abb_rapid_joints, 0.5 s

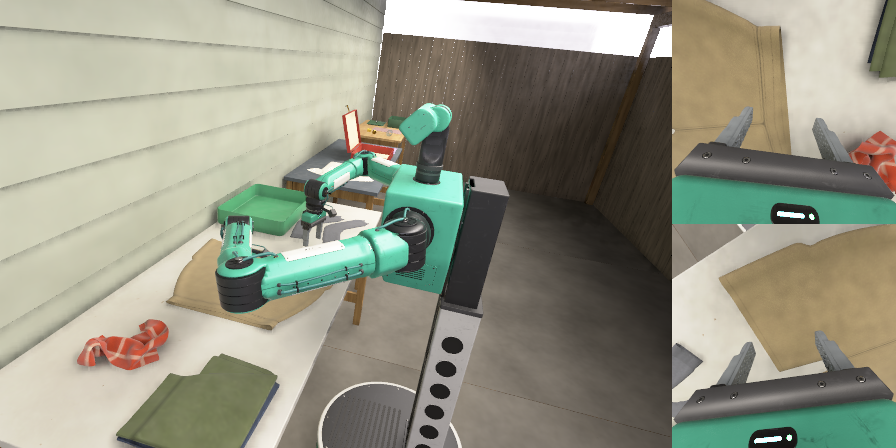R joints 86 51 -95 126 -97 85 -89, 448 -195 156, 0 0 -100, 25 97 0, 80. L joints 82 44 -92 106 82 -84 49, 557 192 133, 0 0 -100, 25 97 0, 81. Torso joints 665. Base. Camera 37 1145 845, 21 -89 -40, -96 -27 10
T_ROB_R: MoveAbsJ [85.6,50.9,-95.3,126.5,-97.4,84.6,-89.5], vmax, fine, tool0;
T_ROB_R: g_MoveTo 80.5;
T_ROB_L: MoveAbsJ [82.2,43.6,-92.2,106.3,82.4,-84.3,48.7], vmax, fine, tool0;
T_ROB_L: g_MoveTo 81.0;
Set_torso [665.2];
Set_base [0.0,0.0,0.0];

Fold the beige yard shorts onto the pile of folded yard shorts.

T_ROB_R: MoveAbsJ [82.4,54.5,-96.1,129.8,-101.3,83.3,-73.5], vmax, fine, tool0;
T_ROB_R: g_MoveTo 66.4;
T_ROB_L: MoveAbsJ [80.9,44.0,-93.5,109.9,80.6,-82.9,36.1], vmax, fine, tool0;
T_ROB_L: g_MoveTo 65.8;
Set_torso [666.7];
